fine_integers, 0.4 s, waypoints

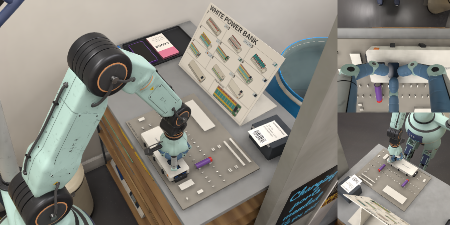R 384 70 45, 1 0 -100, 47 88 1, 18, tips 0 -18 132, 14 9 132, -14 8 132. Base. Camera 40 -531 1062, 32 59 -74, 88 -48 0
38409,6981,4533,7652,30412,67,1751,0,-1814,13199,1384,853,13197,-1371,800,13180,0,0,0

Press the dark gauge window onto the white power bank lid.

38461,6518,4502,7651,30398,9,294,0,-1611,13079,1050,619,12993,-1062,648,12959,15,-5,-1
